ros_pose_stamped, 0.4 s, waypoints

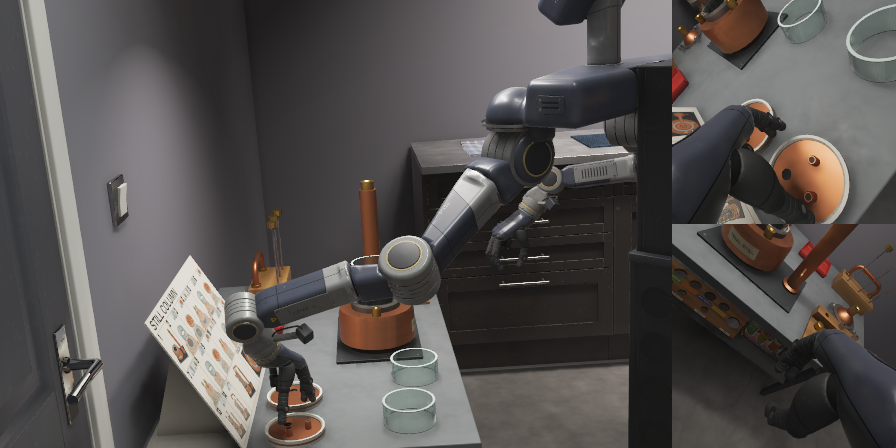R 424 -228 104, 0 0 -100, 65 76 0, 35, tips 15 22 124, 24 72 125, 6 72 125, -10 40 66, -21 39 59. L 352 559 44, -11 4 -99, -41 91 8, 96, tips 15 9 124, 24 -103 125, 6 -103 125, -10 -40 66, -21 -39 60. Base. Camera -786 1442 753, 72 -65 -24, -68 -73 -8
right_pose: {position: {x: 0.4237, y: -0.2277, z: 0.1044}, orientation: {x: 0.344, y: 0.939, z: 0.002, w: 0.001}}
right_gripper: {position: 0.0355}
right_thumb: {thumb_x: 0.0154, thumb_y: 0.0217, thumb_z: 0.1238}
right_index: {index_x: 0.0237, index_y: 0.0724, index_z: 0.1254}
right_middle: {middle_x: 0.0063, middle_y: 0.0720, middle_z: 0.1252}
right_ring: {ring_x: -0.0101, ring_y: 0.0401, ring_z: 0.0661}
right_little: {little_x: -0.0213, little_y: 0.0391, little_z: 0.0594}
left_pose: {position: {x: 0.3523, y: 0.5591, z: 0.0439}, orientation: {x: 0.209, y: -0.976, z: -0.030, w: 0.049}}
left_gripper: {position: 0.0960}
left_thumb: {thumb_x: 0.0149, thumb_y: 0.0093, thumb_z: 0.1239}
left_index: {index_x: 0.0237, index_y: -0.1032, index_z: 0.1252}
left_middle: {middle_x: 0.0059, middle_y: -0.1028, middle_z: 0.1250}
left_ring: {ring_x: -0.0099, ring_y: -0.0400, ring_z: 0.0658}
left_little: {little_x: -0.0211, little_y: -0.0388, little_z: 0.0598}
base: {forward: 0.0000, left: 0.0000, turn_left: 0.000}

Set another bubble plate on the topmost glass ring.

right_pose: {position: {x: 0.4238, y: -0.2277, z: 0.1043}, orientation: {x: 0.345, y: 0.938, z: 0.002, w: 0.000}}
right_gripper: {position: 0.0357}
right_thumb: {thumb_x: 0.0155, thumb_y: 0.0216, thumb_z: 0.1238}
right_index: {index_x: 0.0236, index_y: 0.0726, index_z: 0.1254}
right_ring: {ring_x: -0.0101, ring_y: 0.0403, ring_z: 0.0658}
right_little: {little_x: -0.0213, little_y: 0.0393, little_z: 0.0591}
left_pose: {position: {x: 0.3525, y: 0.5592, z: 0.0127}, orientation: {x: 0.209, y: -0.976, z: -0.030, w: 0.050}}
left_thumb: {thumb_x: 0.0148, thumb_y: 0.0093, thumb_z: 0.1241}
left_index: {index_x: 0.0232, index_y: -0.1035, index_z: 0.1250}
left_middle: {middle_x: 0.0060, middle_y: -0.1028, middle_z: 0.1249}
left_ring: {ring_x: -0.0099, ring_y: -0.0400, ring_z: 0.0657}
left_little: {little_x: -0.0208, little_y: -0.0388, little_z: 0.0598}
